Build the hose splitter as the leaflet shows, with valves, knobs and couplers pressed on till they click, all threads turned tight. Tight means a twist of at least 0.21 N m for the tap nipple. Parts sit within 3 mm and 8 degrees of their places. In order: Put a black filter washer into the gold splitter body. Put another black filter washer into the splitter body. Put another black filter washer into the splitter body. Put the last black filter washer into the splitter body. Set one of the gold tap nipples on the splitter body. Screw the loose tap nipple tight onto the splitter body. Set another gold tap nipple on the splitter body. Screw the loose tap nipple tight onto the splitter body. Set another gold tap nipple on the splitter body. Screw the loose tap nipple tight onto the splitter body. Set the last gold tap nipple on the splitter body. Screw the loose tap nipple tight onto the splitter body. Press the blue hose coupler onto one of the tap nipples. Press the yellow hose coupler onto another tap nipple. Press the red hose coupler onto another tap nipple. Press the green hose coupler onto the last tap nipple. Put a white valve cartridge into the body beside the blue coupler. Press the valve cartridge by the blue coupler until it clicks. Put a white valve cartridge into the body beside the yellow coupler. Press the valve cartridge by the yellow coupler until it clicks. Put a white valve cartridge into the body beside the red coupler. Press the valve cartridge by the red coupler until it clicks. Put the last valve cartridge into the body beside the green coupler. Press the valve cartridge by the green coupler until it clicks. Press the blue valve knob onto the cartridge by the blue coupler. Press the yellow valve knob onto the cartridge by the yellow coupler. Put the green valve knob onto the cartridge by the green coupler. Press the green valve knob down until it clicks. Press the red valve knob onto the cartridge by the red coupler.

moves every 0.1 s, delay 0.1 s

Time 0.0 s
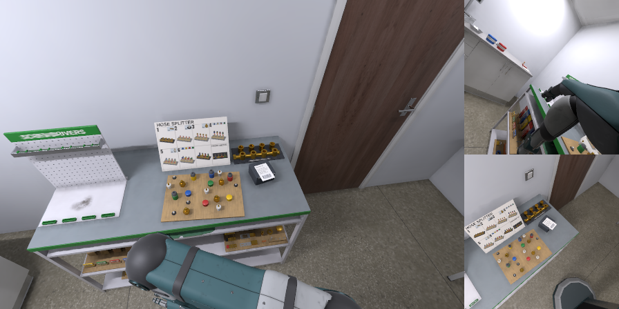C547 R449729287454588513418452531096t515488623i521606624m504606625e463616287

hold
B503500500
B512500499
B525500497
B538500496
B548500495
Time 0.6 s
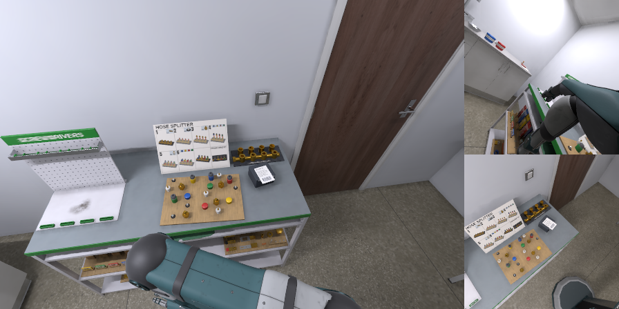C547 R449729288454588513418452531096t515488623i521606624m504606625e463616288

B557500494
B563499493
B566499492
B567499493
B566500495
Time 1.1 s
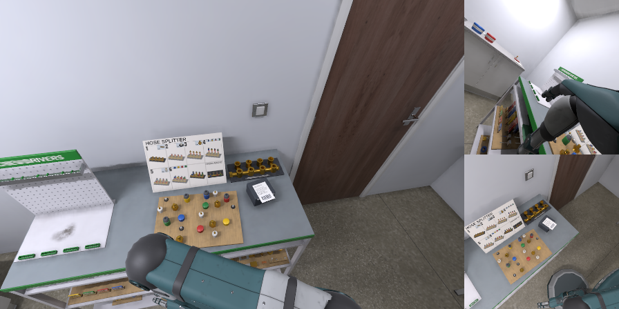C547 R449729287454588513418452531096t515488623i521606624m504606625e463616283

B561500495
B554500494
B545500494
B535500496
B522500497
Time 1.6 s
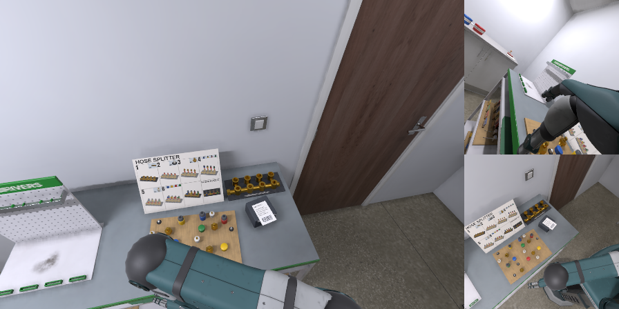C547 R449729287454588513418452531096t515488623i521606624m504606625e463616286

B510500499
hold
hold
hold
hold
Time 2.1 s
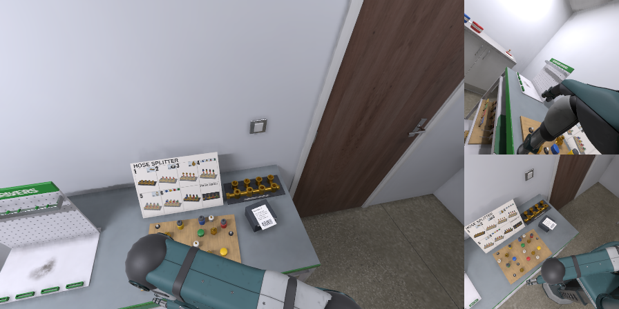C547 R449729288454588513418452531096t515488623i521606624m504606625e463616287

hold
hold
Ri501500500m501500500
Ri502500500m502500500
Ri502500500
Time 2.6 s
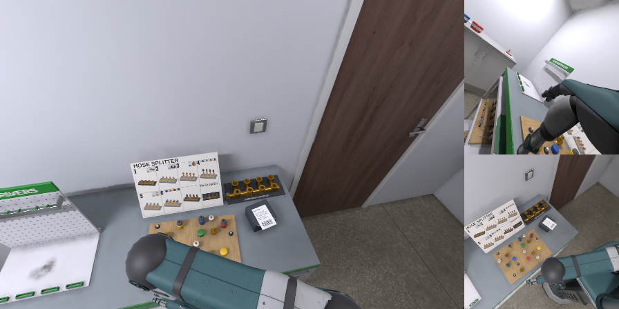C547 R449729287454588513418452531096t515488623i522605624m505606625e463616287

hold
hold
hold
hold
R490495503500500499500t500505501i500493501m500494500
R480489506499500497500t500511501i500485501m500488500
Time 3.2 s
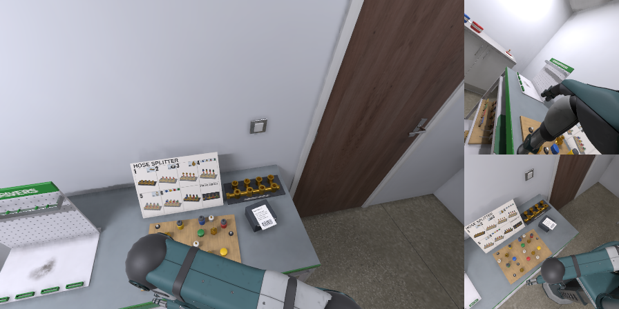C547 R449729287454588513418452531096t515488623i523605624m506606625e463616287

R469483512498500494500t500514501i501486501m500488500
R464480518498501492500t500513500i501489500m500488500
R464478525497503490500t500512500i500489500m500488500
R468478531497504489500t500512500i500489500m501488500
R471479536497505488500t500513500i500489500m501488500
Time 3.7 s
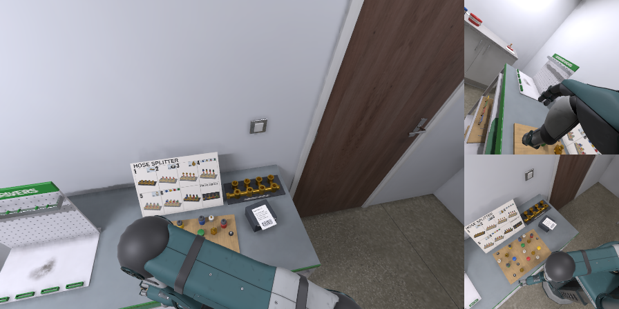C547 R435721295464593511414463534067t515506624i524586626m506589625e466596288

R474481539496505487500t500511500i500488500m500488500
R476482540496505487500t500510500i500487500m500488500
R477483538496504488500t500509500i500494500m500488500
R482486532497503490500t500509500i500494500m500495500
R487489524498502493500t500503500m500495500
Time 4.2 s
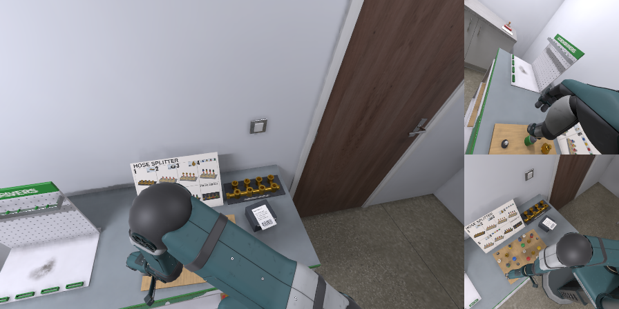C547 R421712314486599506411484543032t515522625i524568626m507570626e476579292

R494494513499502496500t500504500
R498498505499501499500t501508498i499495498m500494498
Rt500501500i500499500m500499500
Rt499500500i500501500
Rt499498501
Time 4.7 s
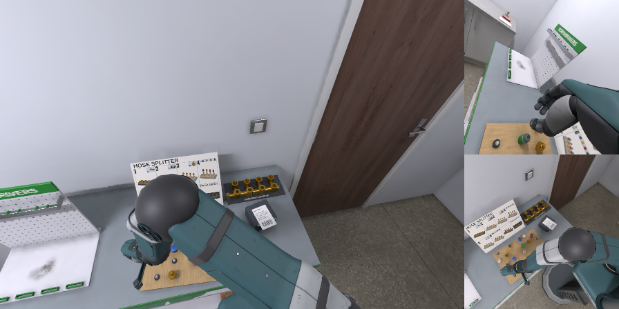C547 R418709320492600504411491546019t515530624i524564625m507564625e478577294

hold
R501501500
R501506500e500506500
R500513500e500513500
R500519500e500519500
R500524500e499523501
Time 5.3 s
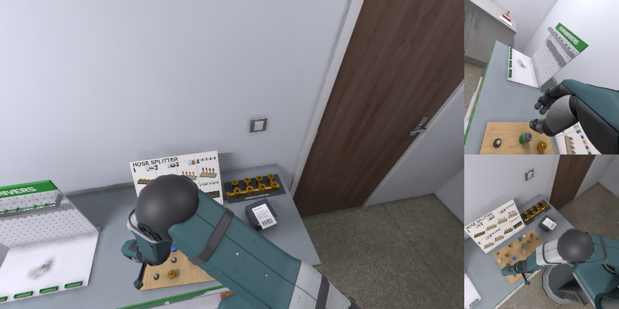C547 R418710320492600504411491546021t515529625i524565625m507564625e477578294

R500526500e498525501
R500524500e499524501
R501521500e500521500
R501521500e500521500
R501519500e501520500
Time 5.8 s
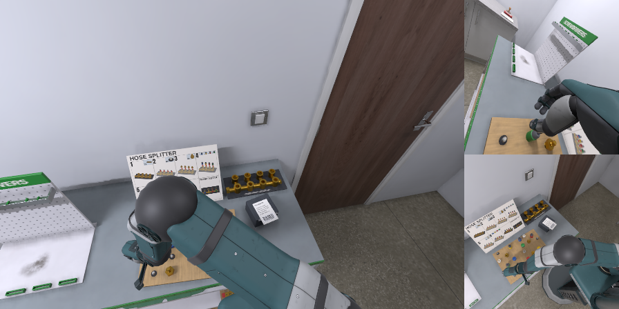C547 R418711320492600504411491546021t515529625i524565625m507564625e477578294

R500521500e500521500
R500520500e500520500
R500520500e500520500
R500519500e501520500
R500521500e500521500
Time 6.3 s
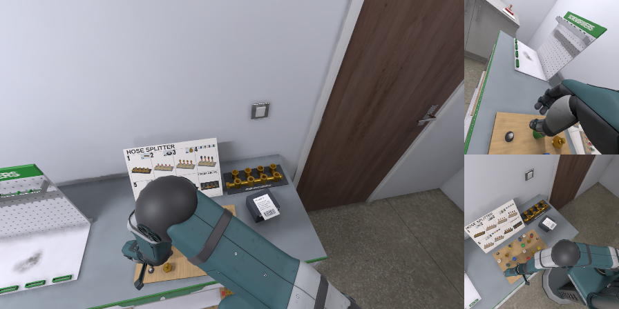C547 R418711320492600504411491546021t515529625i524565625m507564625e477578294

R501521500e500521500
R501519500e501519500
R500515500e503516499
R500508500
hold
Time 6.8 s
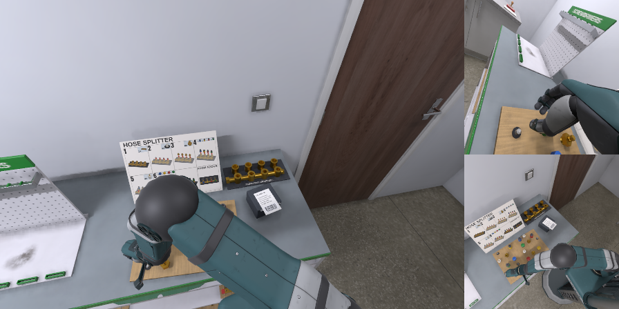C547 R418710320492600504411491546021t515529625i524565625m507564625e477577294

hold
hold
hold
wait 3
R505508499
R510517498
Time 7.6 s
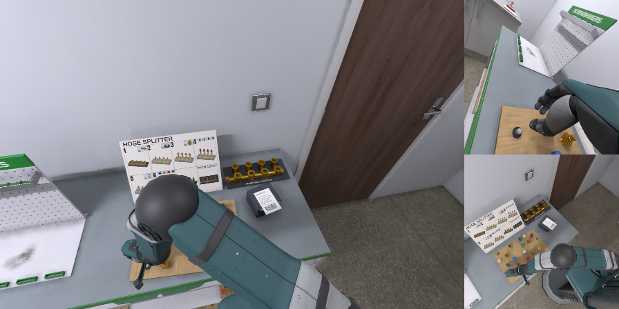C547 R418710320492600504411491546021t515529625i524565625m507564625e477577294

R508528499500500500500
R503534500
R501531500
R501523500
R501515500
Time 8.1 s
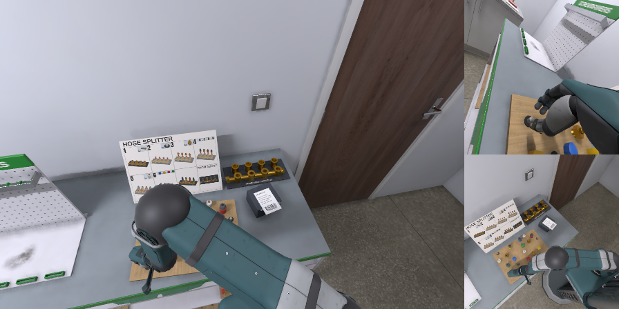C547 R421723319492600504412492546021t515529625i524565625m507564625e473588296

R500511500
R500507500
hold
hold
R501500499
R502499497
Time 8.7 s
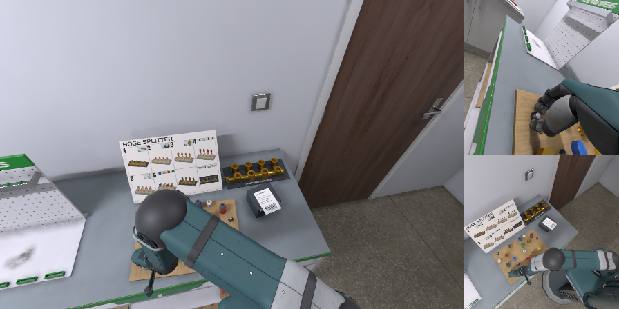C547 R420728320492600504412491546021t515529625i524565625m507564625e472593297

Rt501499500
R501498499
hold
hold
Rt500506500i500495500m500495500
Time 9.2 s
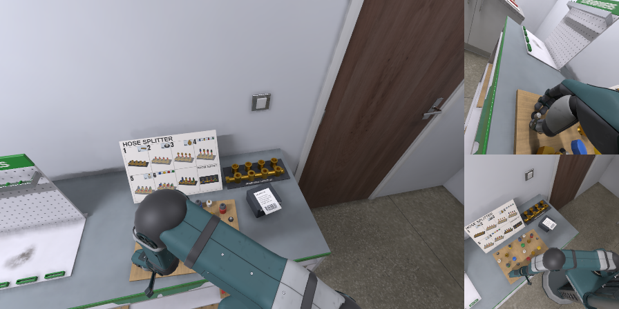C547 R421727319492600504412491546021t515529625i524565625m507564625e472592297

hold
Ri500495500m500494500
Rt500505500i500495500m500494500
Rt500505500i500495500m500494500
Rt500503500i500494500m500497500
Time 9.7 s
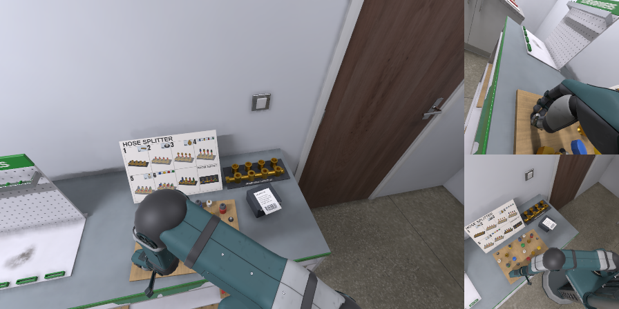C547 R421727319492600504412491546008t516535625i524558626m507557626e472592297

Rt500500499i500494500m500500499
Rt500503499i500497500m500497499
Rt500507498i499499499m499495498
Rt500511497i499498498m499493497
Rt500509498i499499499m499495498
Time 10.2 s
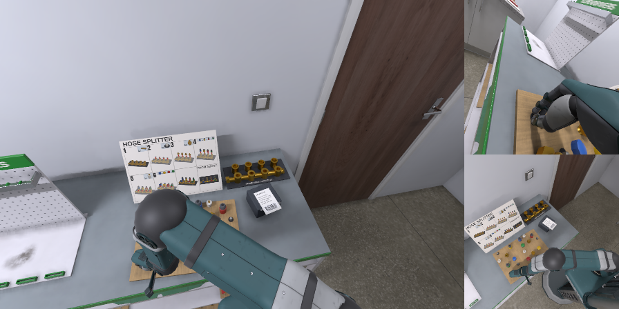C547 R421727319492600504412491546004t516536625i524553625m506556626e472592297

hold
Rm500494498
Ri500498499
hold
R501498500
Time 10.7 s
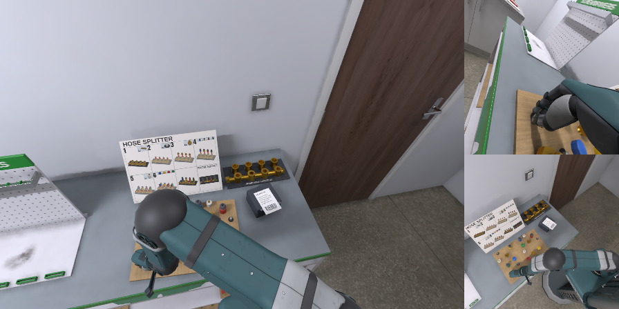C547 R421727319492600504412491546003t516537625i523553625m506556626e472592297

R502487502
R505475507500502500500
R515475522500506500500
R526482536500509500500
R532487545500511500500
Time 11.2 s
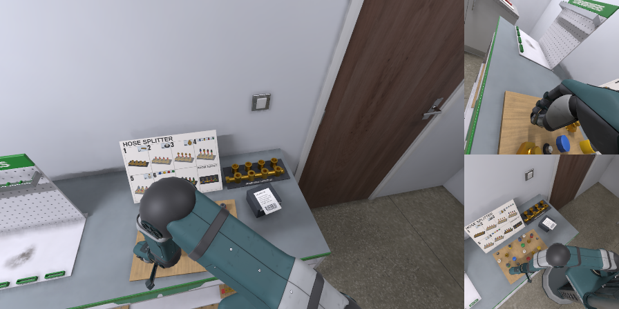C547 R425719325492600504414491551003t516537625i524553625m506556627e476585298

R533489548500512500500
R534489548500512499500t498508498
R534489548500512499500t498509497m500493496
R534489548500512500500
R535489548500512500500
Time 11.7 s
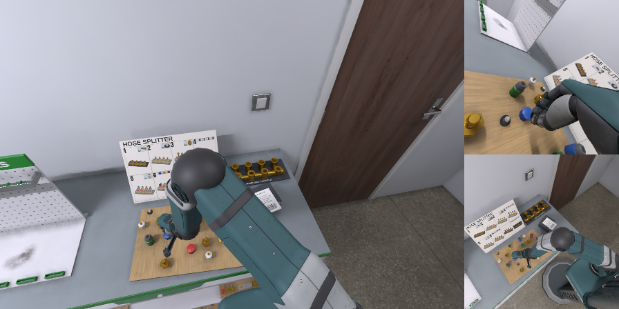C547 R442713348494600506427491568003t516537625i524553625m507557626e487579310

R535489548500512500500
R535489548500512500500t499510497
R534489548501511500500
R535489548501511499500
R535489548500510499500
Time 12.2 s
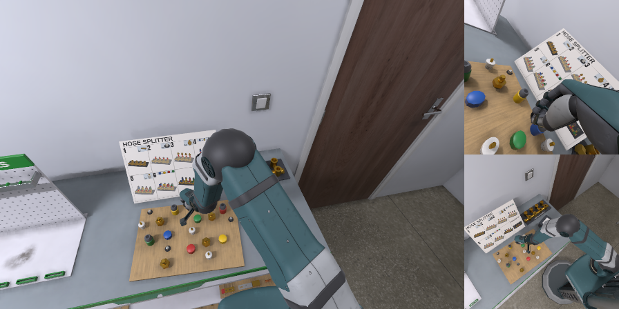C547 R459707372495600507443491581002t516538625i524553625m507557626e500576319

R535489547500510500500
R534489548501510500500
R534489548501510500500
R535489547500509500500t499509497i500499500
R535489547500509500500m499492497
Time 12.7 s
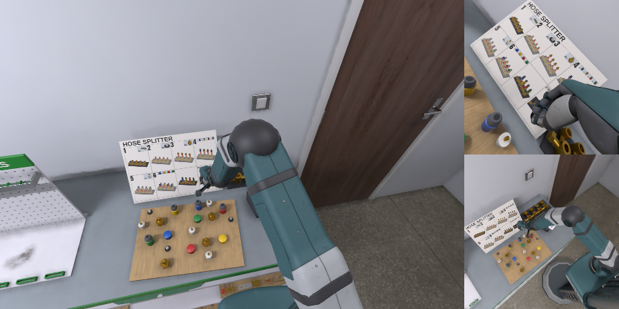C547 R476701397496600508458491590002t516538625i524553625m507557626e512576326

R535489547500509500500t498508497
R535489547501508500500t498509497
R534489547501508500500m499491496
R534491546500508500500t499510497
R533497545500507500500m499492496
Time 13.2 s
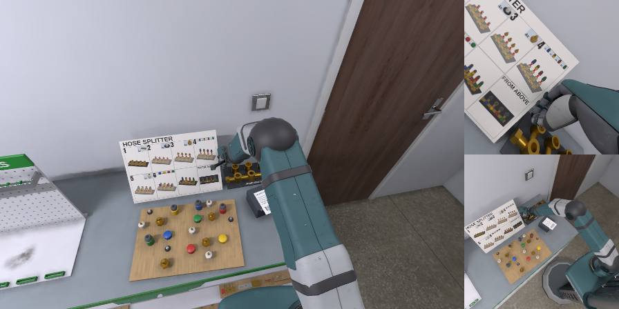C547 R493696421497600508473491596002t516537625i524553625m507557626e521580332

R531506541501506500500
R523521530501504500500
R515532519501503500500
R507535509
R502530503
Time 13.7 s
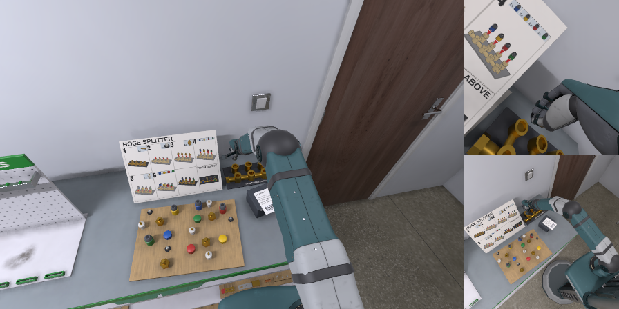C547 R505705437498600508481492598002t516538625i524553625m506557626e527594340

R501518500
hold
hold
hold
hold
hold
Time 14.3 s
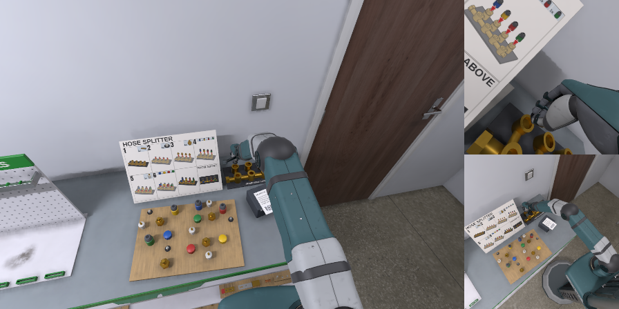C547 R505711437498600509481491598002t516538625i524553625m506557626e528601342

hold
R500509498
R499517496
R499519496
R500513498
R500507499
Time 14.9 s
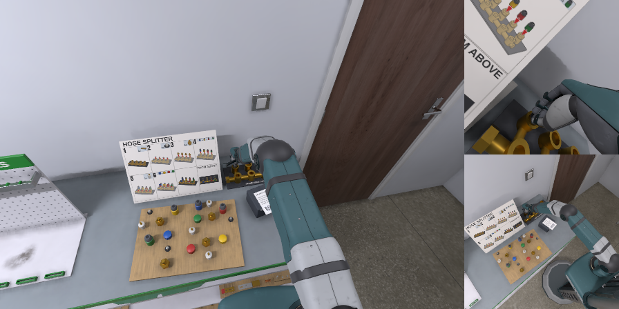C547 R505716436498600509481491598002t516538625i524553625m506557626e527605342

hold
hold
R500501500t499505499m500496498
R500500500t501500500i500501500m500499500
Rt500498500i500502500m500502500
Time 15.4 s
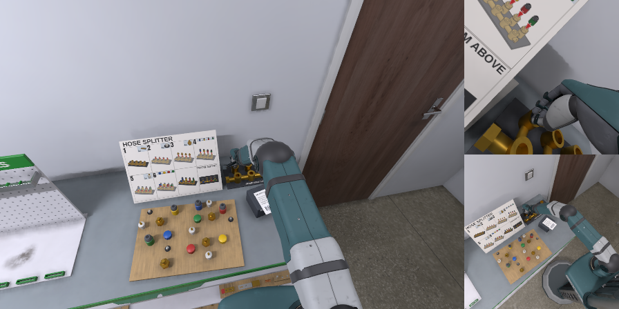C547 R505717436498600509481491598002t516538625i524553625m506557626e527606343

Rt500496500i500505500m500504500
Rt500491499i501511500m500509499
Rt499490499i500511500
Ri500507500m500504499
Rt500498500
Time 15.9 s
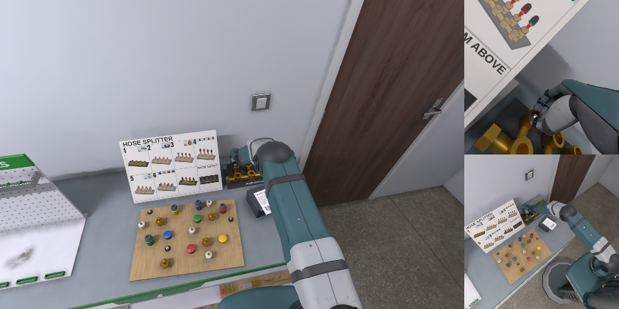C547 R505718436498600509481491598019t516530624i524562625m506565626e527606342

Rm500499500
Rt500502501
hold
Rt500501500
hold
hold
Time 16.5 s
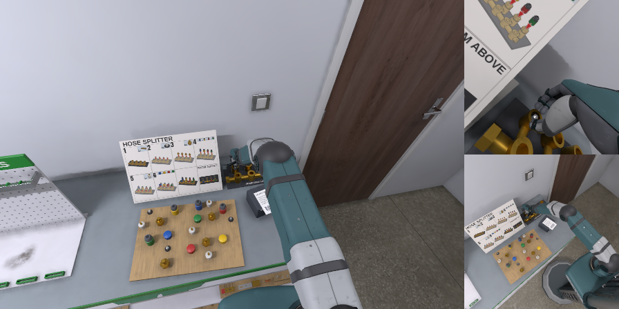C547 R505718436498600509481491598021t515529625i524565625m506565626e527606342

R500486500
R500470500
R500455500
R500448499
R500444500
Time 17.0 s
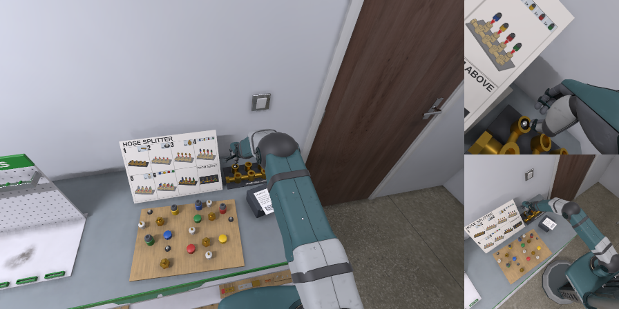C547 R505704436498600509481491598021t515529624i524565625m506565626e528597341

R499444500
R495445497499499499500
R489448493499498499500
R475464485499495500500
R462482477500493500500
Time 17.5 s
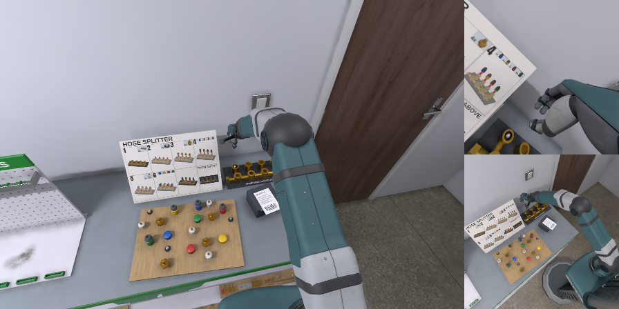C547 R502676434498600509479491597021t515529624i524565625m506565626e528577333

R455500473500492500500
R453509472500492500500
R452514471499491500500
R452514471500491500500
R452515470500491500500
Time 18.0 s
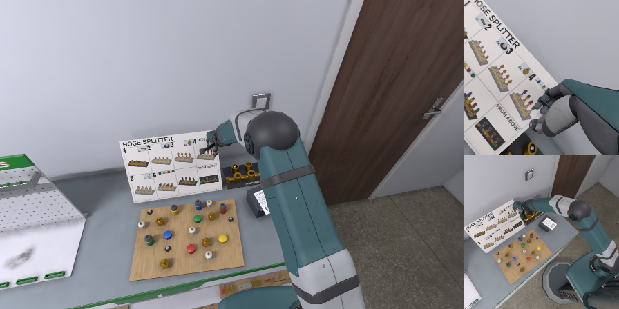C547 R479678420497600508464491593021t515529624i524565625m506565626e519572327

R452514471500491500500
R452514471500491500500
R452514470500491500500
R452515470499491500500
R451514470500491500500
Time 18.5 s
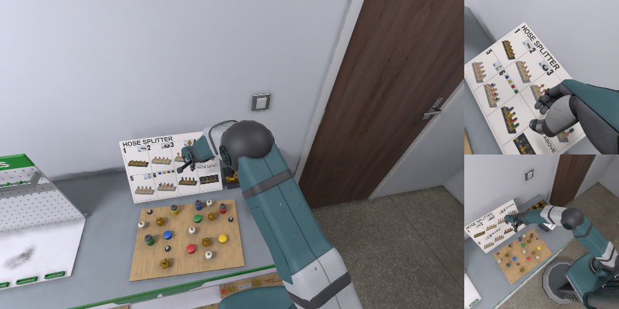C547 R454686405496600508449491586021t515529624i524565625m506565626e508575323

R452514471500491501500
R452514470500491501500
R452513470500491500500
R452514470500491500500
R452514471500491500500
